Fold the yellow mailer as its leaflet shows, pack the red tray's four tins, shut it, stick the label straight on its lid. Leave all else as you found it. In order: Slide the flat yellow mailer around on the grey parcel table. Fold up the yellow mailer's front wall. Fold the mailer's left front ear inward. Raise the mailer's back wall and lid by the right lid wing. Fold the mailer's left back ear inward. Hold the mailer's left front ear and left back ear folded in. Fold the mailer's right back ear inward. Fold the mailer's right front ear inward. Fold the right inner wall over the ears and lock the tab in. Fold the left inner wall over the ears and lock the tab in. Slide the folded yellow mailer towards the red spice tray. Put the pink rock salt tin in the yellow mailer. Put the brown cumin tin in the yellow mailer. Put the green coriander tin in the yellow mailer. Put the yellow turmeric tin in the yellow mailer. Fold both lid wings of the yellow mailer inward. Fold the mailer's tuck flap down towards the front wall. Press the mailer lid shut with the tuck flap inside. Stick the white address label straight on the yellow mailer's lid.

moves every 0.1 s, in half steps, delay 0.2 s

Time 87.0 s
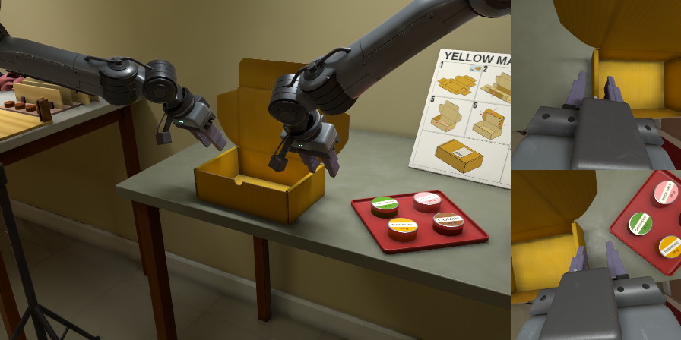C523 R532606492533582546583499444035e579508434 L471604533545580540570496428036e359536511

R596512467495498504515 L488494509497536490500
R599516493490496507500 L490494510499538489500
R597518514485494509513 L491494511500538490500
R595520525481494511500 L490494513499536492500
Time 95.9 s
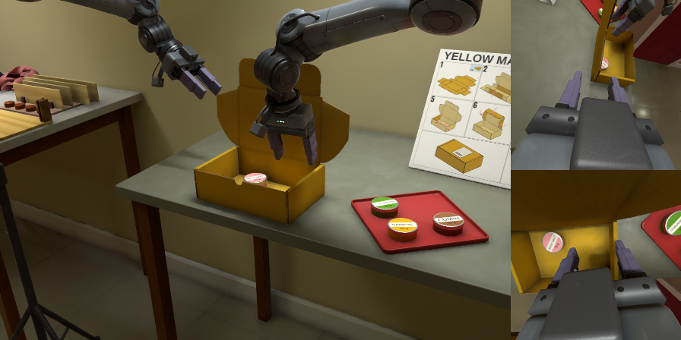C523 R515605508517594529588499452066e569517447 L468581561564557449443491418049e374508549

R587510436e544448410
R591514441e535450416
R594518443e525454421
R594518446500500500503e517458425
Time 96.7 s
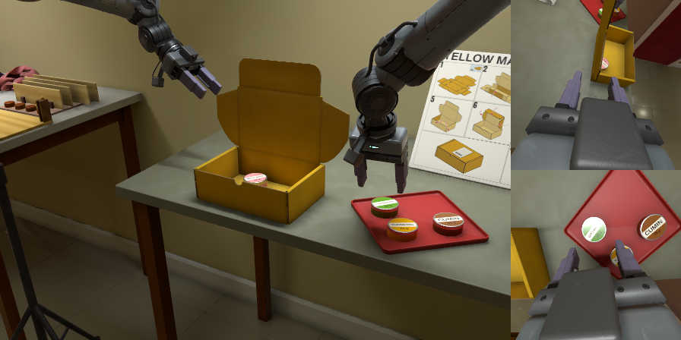C523 R558610479517594529587499452066e586496411 L468581561564557449443491418049e374508549

R588528467e500488477
R573538470e498502493
R542526484
R514508495
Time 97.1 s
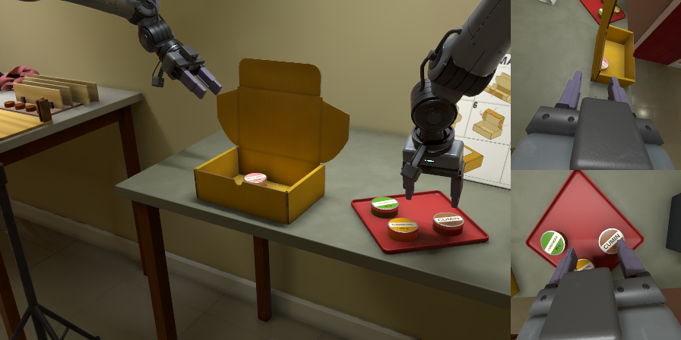C523 R580615471517594529588499452072e586491403 L468581561564557449443491418049e374508549

hold
hold
hold
hold
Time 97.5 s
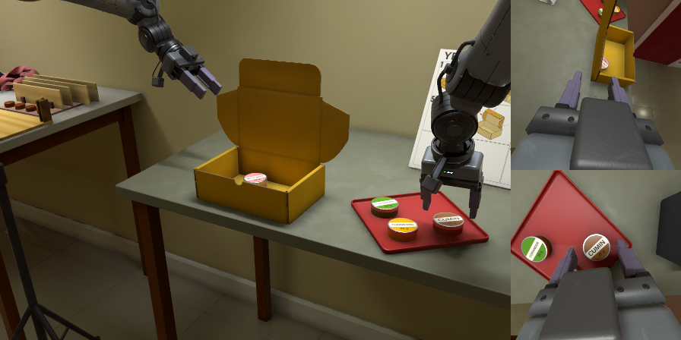C523 R585618469517594529588499452072e586492403 L468581561564557449443491418049e375508548

R497500500
hold
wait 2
R500516500500500500495
R503530500
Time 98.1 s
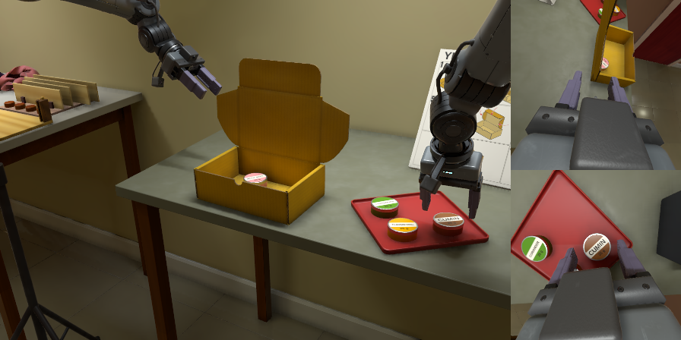C523 R585618469517594529588499452072e586492403 L468581561564557449443491418049e375508549

R502534501
R503530500
R501520498
R500506500500500500495
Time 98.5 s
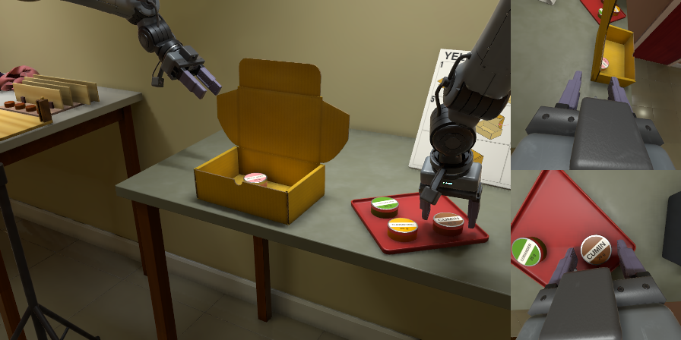C523 R585624469517594529587499452068e585495406 L468581561564557449443491418049e375508548

hold
R500498503500500500495
R500500500
R500500500500500500495
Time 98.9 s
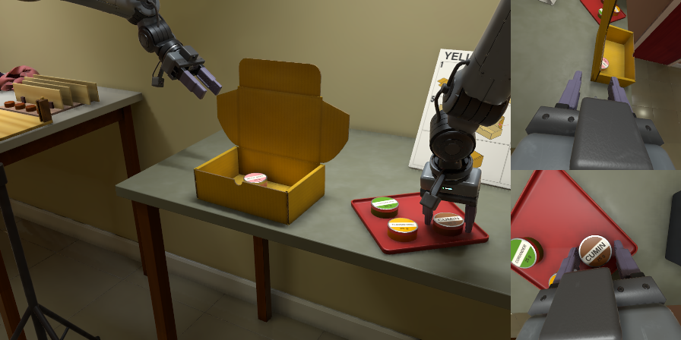C523 R585626469517594529588499452057e585497407 L468581561564557449443491418049e375508548

hold
R500500500500500500495
hold
R500500500500500500495
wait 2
R489460504
R473424509
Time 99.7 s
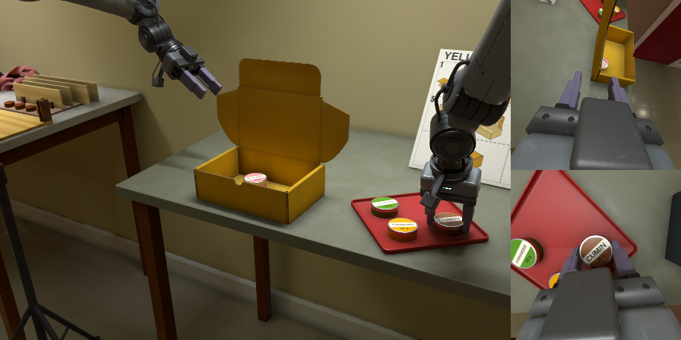C523 R585626469517594529587499452054e585497407 L468581561564557449443491418049e375508548

R447436520
R417466532e502502517
R401480540e502516534
R402482539e498524539
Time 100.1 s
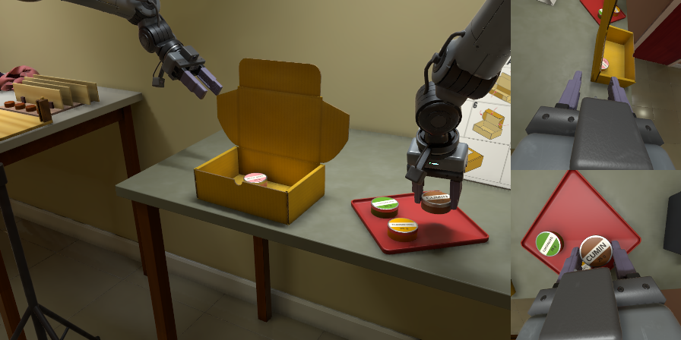C523 R577614472517594529587499452054e586492403 L468581560564557449443491418049e375508549

R405480538e494530544
R406478544e493532552
R409478549e490534563
R411478553e484538571
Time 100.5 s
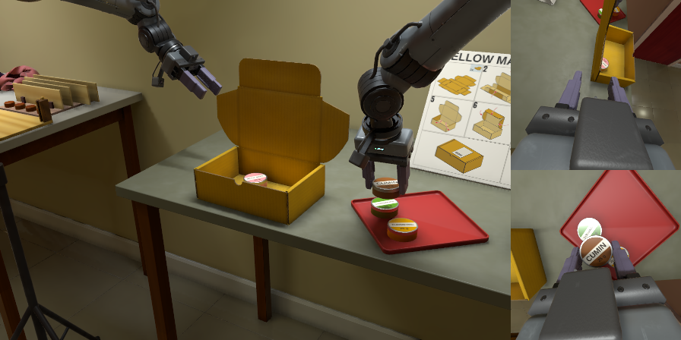C523 R555610481517594529587499452054e586497411 L468581560564557449443491418049e374508549

R415482555e475544579
R415484558e467546586
R418490563e457548588
R421496570e448548591
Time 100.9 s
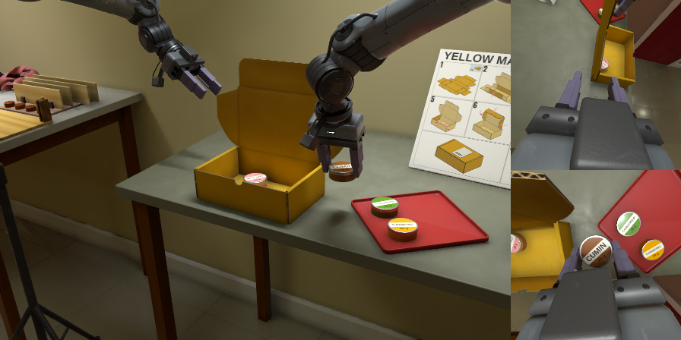C523 R538605491517594529588499452054e582505426 L468581561564557449443491418049e375508549

R422500572e439544589
R426506570e435538581
R438528558e440534562
R452554543e449528544
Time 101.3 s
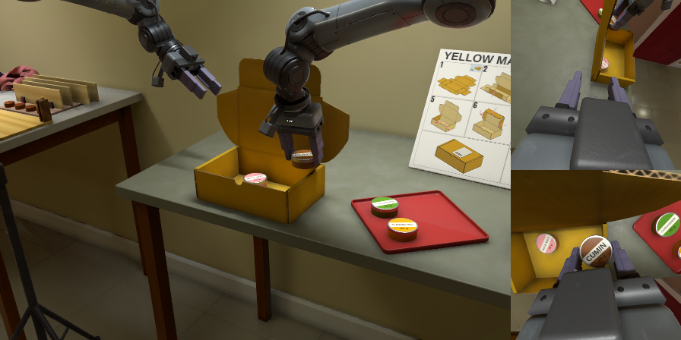C523 R518604508517594529588499452054e571516446 L468581561564557449443491418049e374508549

R473580522e465520523
R492592507e477516510
R504576498e486512505
R504548498502498501512
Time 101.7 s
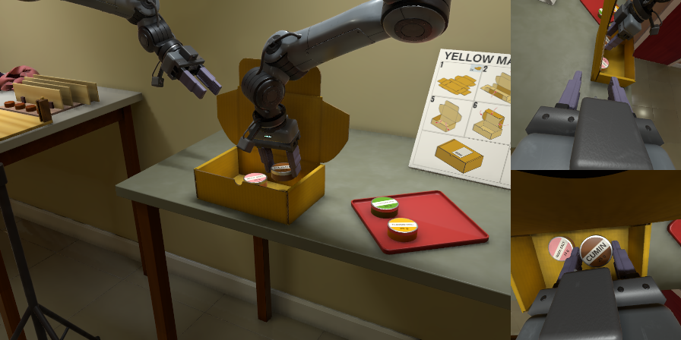C523 R509615516517594528587499451054e559522457 L468581561564557449443491418049e375508549

R503522500
R501508498500500500500
hold
hold
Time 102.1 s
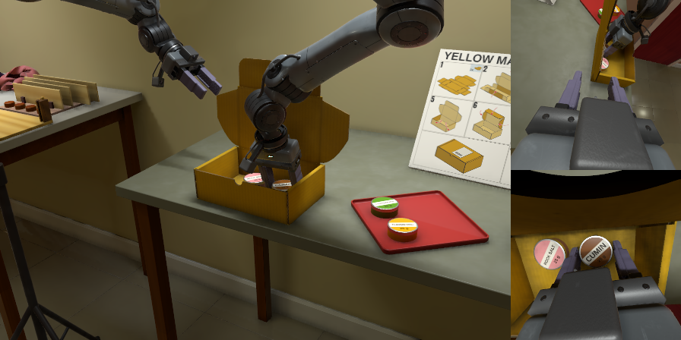C523 R509627516517594529588499452065e556524458 L468581561564557449443491418049e374508549

hold
hold
R500456500
R500414500e526482489
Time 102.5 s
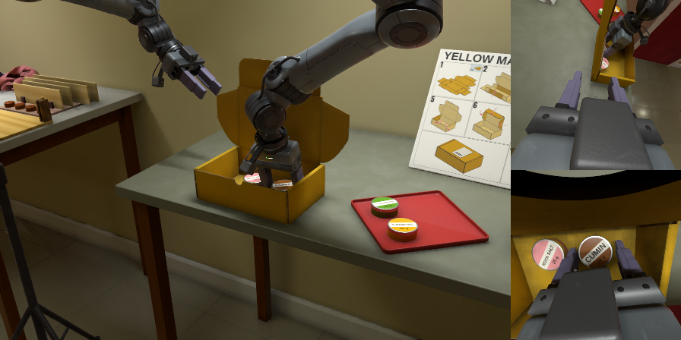C523 R509627516517594529588499452066e556524458 L468581561564557449443491418049e374508549

R510400497e527480488
R520410487e528482484
R541444463e542480464
R565476442e557472438
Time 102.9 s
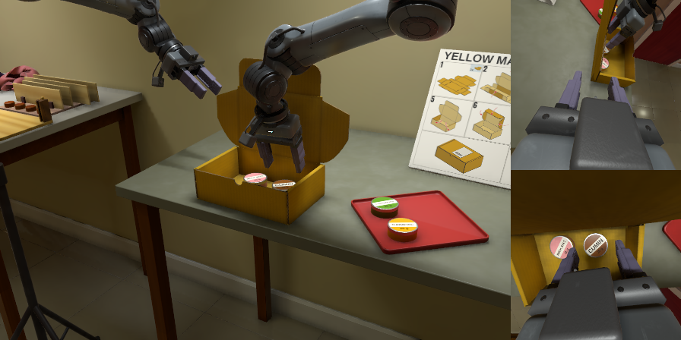C523 R510610515516594529588500452066e561521456 L468581561564557449443491418049e375508549

R575496429e562464422
R575502429e558458418
R576504434e553454417
R577508436e546452417
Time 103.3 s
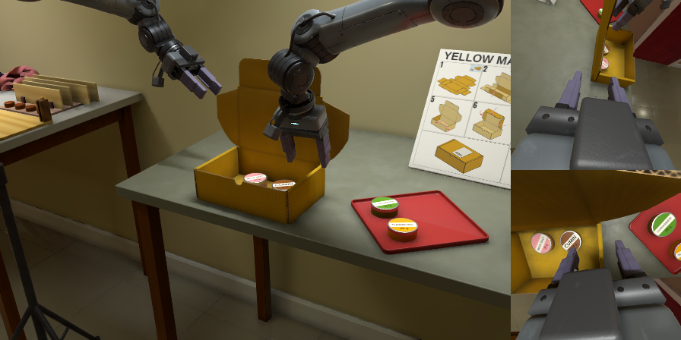C523 R524605502517594529588499452066e572515443 L468581561564557449443491418049e374508549

R582512439
R583516448
R586522460
R585528475500500500506
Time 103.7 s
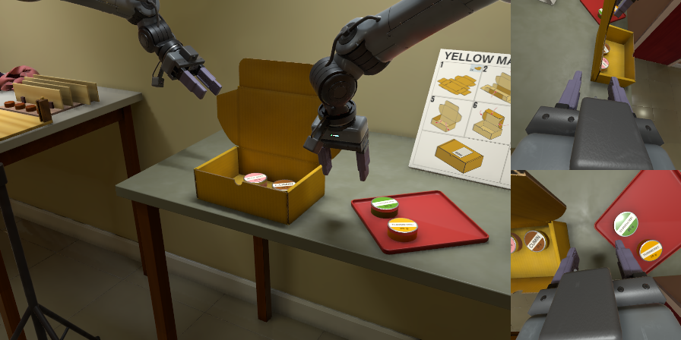C523 R541607488517594529588499452066e582505425 L468581561564557449443491418049e374508549

R568544504e502496497
R542556530
R518536529
R505512509
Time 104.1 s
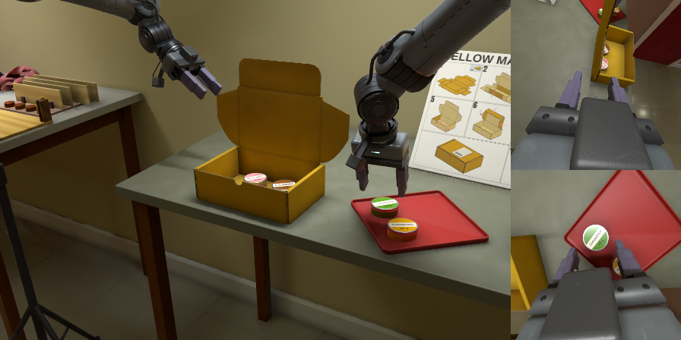C523 R558616486517594529588499452066e585500416 L468581560564557449443491418049e374508549

hold
hold
hold
hold
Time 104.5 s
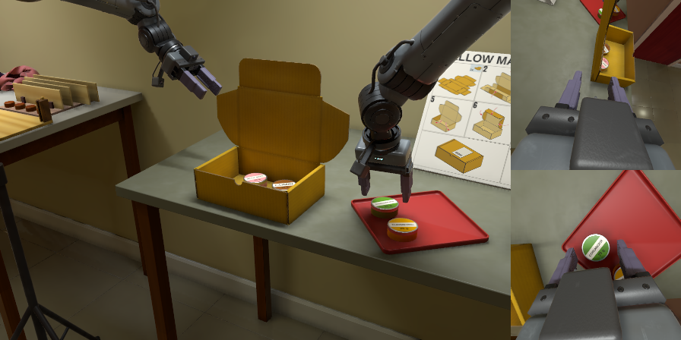C523 R559619488517594529588499452072e583503420 L468581560564557449443491418049e374508549

hold
R500514500500500500495
R500530500
R498536499
R500532500
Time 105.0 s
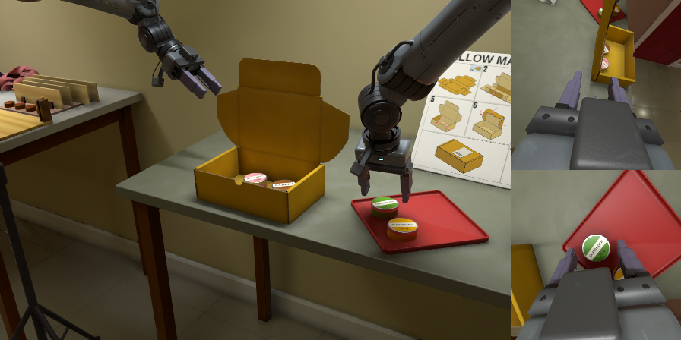C523 R560620488517594529588499452072e583504420 L468581561564557449443491418049e374508549

R500518500500500500495
hold
hold
R500500500502500501495
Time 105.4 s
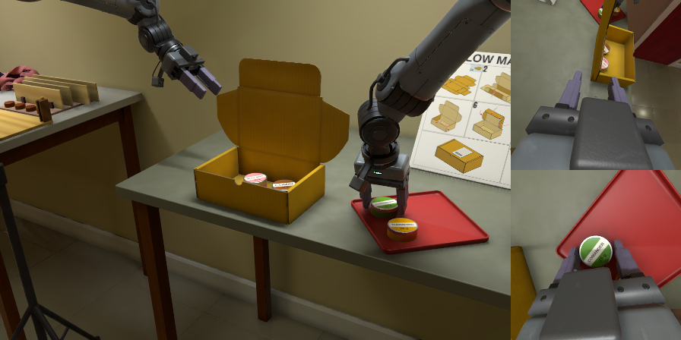C523 R559626488517594529588499452062e581507422 L468581561564557449443491418049e374508549

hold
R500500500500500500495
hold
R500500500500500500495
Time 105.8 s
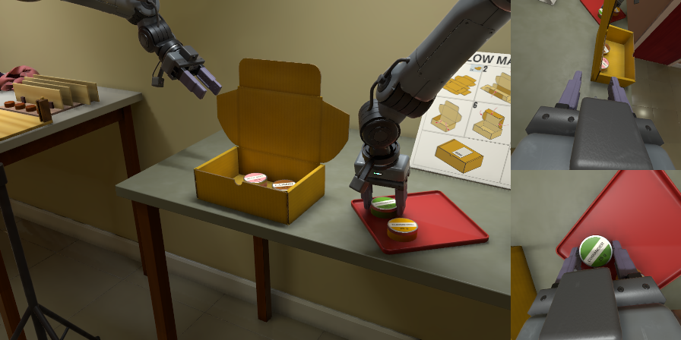C523 R559626488516594529588500452057e581507422 L468581561564557449443491418049e374508549

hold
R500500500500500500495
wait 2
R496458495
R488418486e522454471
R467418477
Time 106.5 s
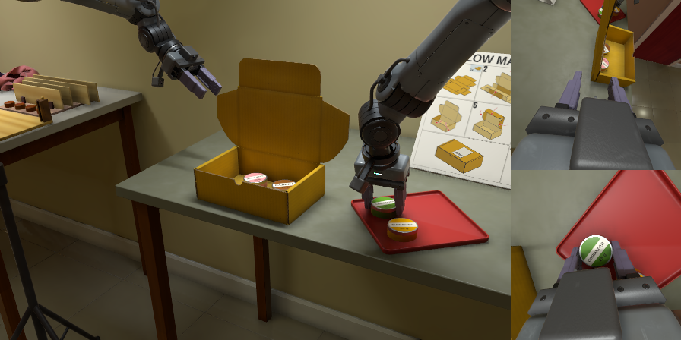C523 R559625488516594529588500452054e581507422 L468581561564557449443491418049e374508549

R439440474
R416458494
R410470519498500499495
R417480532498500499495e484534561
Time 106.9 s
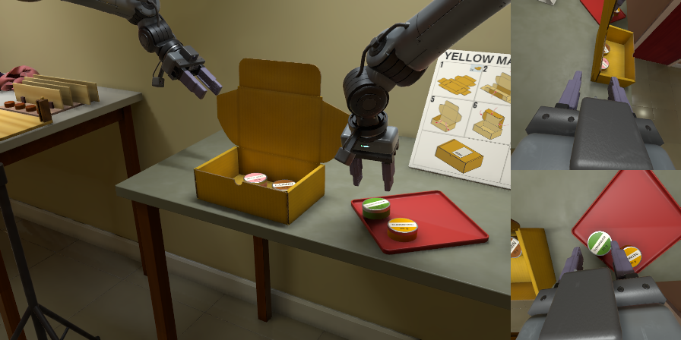C523 R550609483517594529588500452049e585500416 L468581560564557449443491418049e375508549

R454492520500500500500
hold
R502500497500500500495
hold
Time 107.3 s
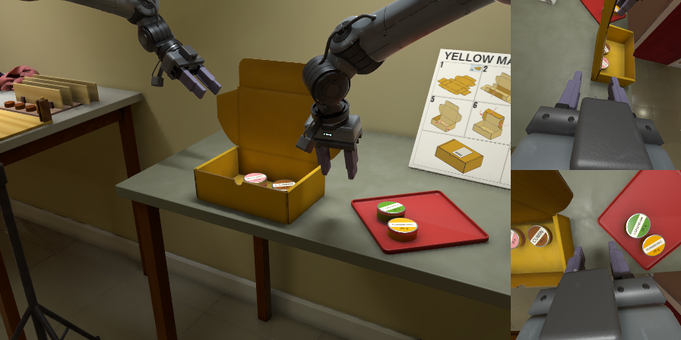C523 R536606488517594529588499452044e582505425 L468581561564557449443491418049e375508549

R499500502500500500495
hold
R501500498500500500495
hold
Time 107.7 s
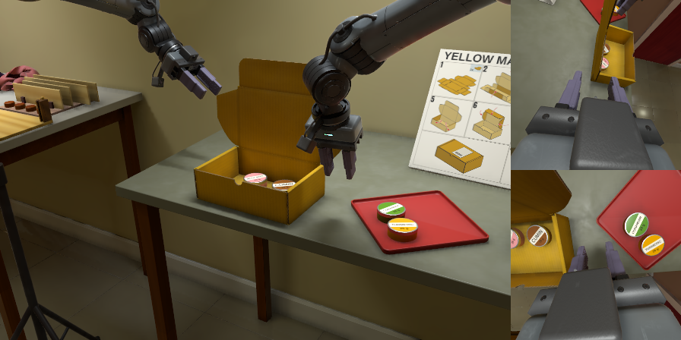C523 R536605488517594529588499452034e582505425 L468581561564557449443491418049e375508549

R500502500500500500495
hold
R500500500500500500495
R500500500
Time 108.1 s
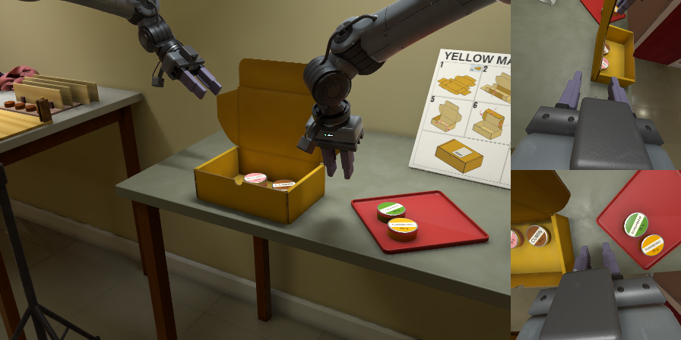C523 R536606488517594529588499452024e582505425 L468581561564557449443491418049e375508549

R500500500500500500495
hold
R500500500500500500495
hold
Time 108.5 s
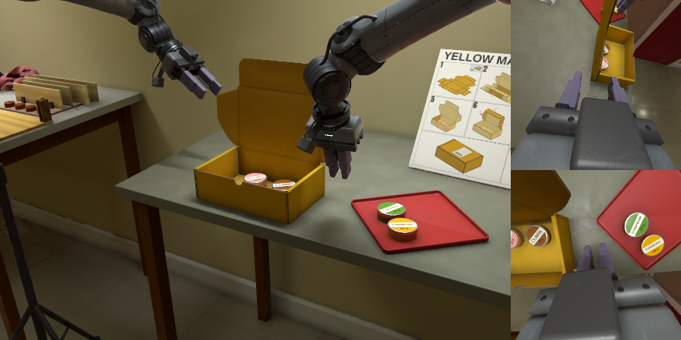C523 R536606488517594529588499452014e582505425 L468581561564557449443491418049e375508548

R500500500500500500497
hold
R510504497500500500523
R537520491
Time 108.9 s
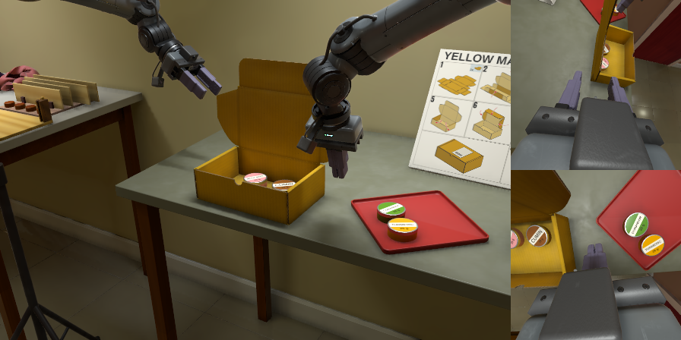C523 R536606488517594529588499452001e582505425 L468581561564557449443491418049e375508548

R565536484500500500540
R576540480502500501540
R576538480502500501540
R575538482502500501540e506486479
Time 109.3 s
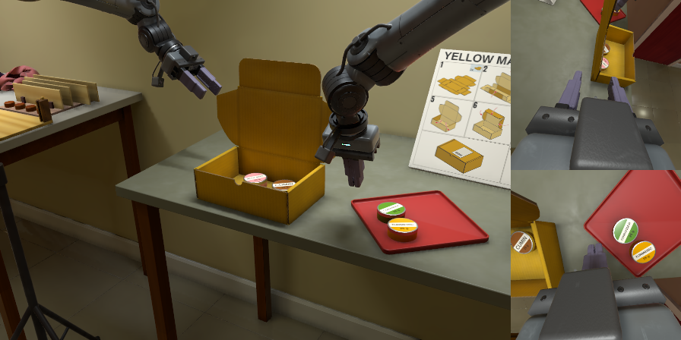C523 R546611486517594529588499452002e583504420 L468581561564557449443491418049e375508548

R565534484502500501540
R537518491500500500533
hold
hold
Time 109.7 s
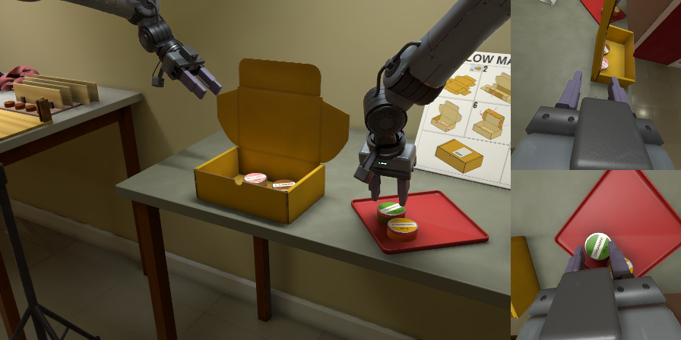C523 R561619482517594530587500452051e584501415 L468581561564557449443491418049e374508548

hold
hold
hold
R499514502500500500496
R499530502
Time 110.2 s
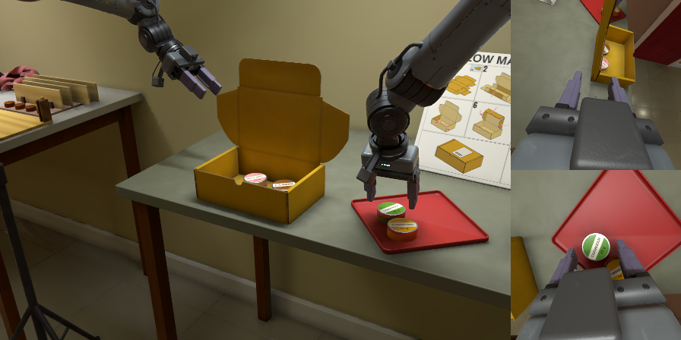C523 R561619482516594529588500452071e584501415 L468581561564557449443491418049e374508549

R500536500500500500495
R500532500
R500518500
R500504500501500498496
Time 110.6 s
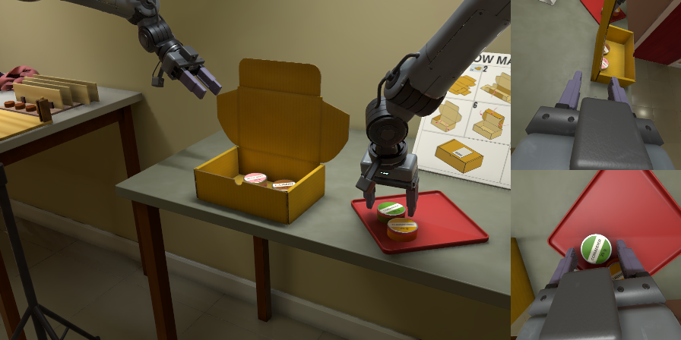C523 R561624482516594529588500452070e583504417 L468581561564557449443491418049e375508549

hold
R501500498500500500495
hold
R502500501500502500495
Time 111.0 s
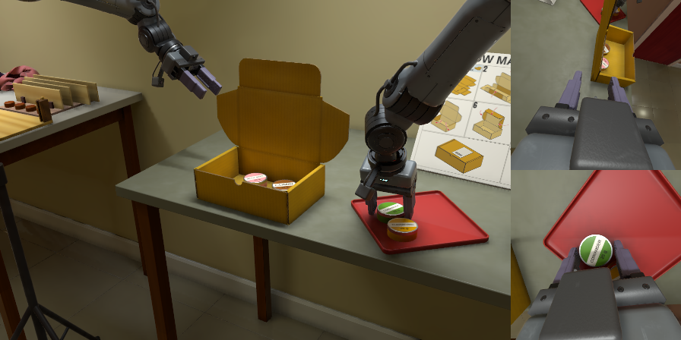C523 R561627482517594530588500452062e582505417 L468581561564557449443491418049e375508549

hold
R499500502500500500495
hold
R498500499500500500495
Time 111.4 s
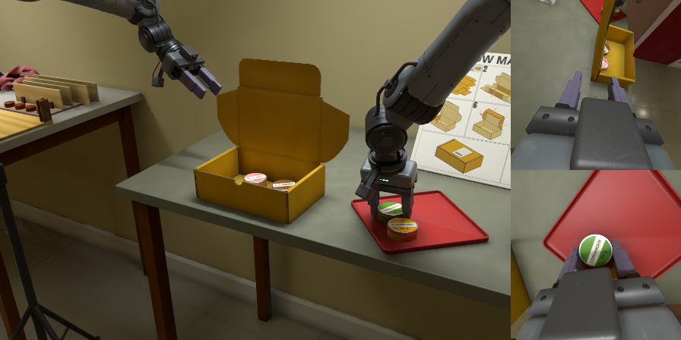C523 R561627482517594530587500451054e582505417 L468581561564557449443491418049e375508549

hold
hold
hold
R494458498
R484418498e520454477
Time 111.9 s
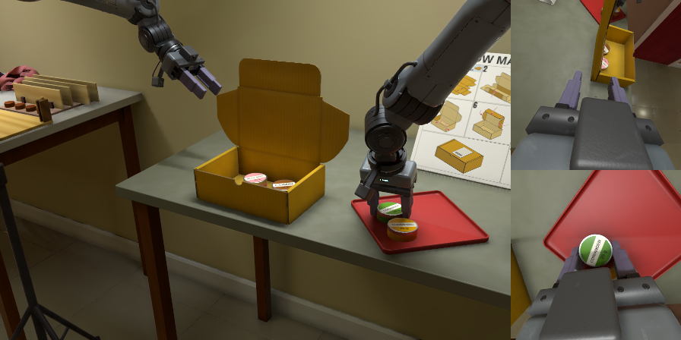C523 R561627482517594530587500451054e582505417 L468581561564557449443491418049e374508549

R459418501
R430440506
R410458519
R407470532
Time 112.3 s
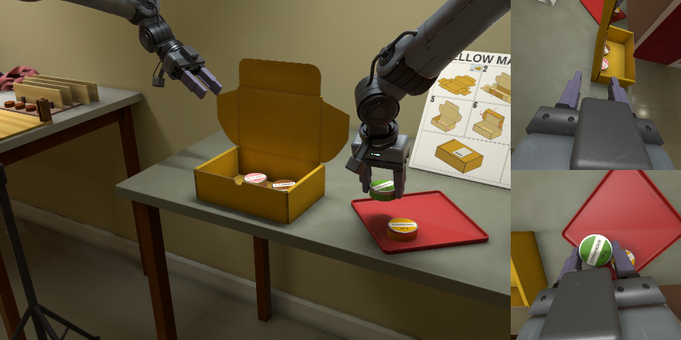C523 R554612482517594530587500451054e585499414 L468581561564557449443491418049e375508548

R408478541e479540567
R408482541e472544576
R409488543e459552580
R409496546e448560578
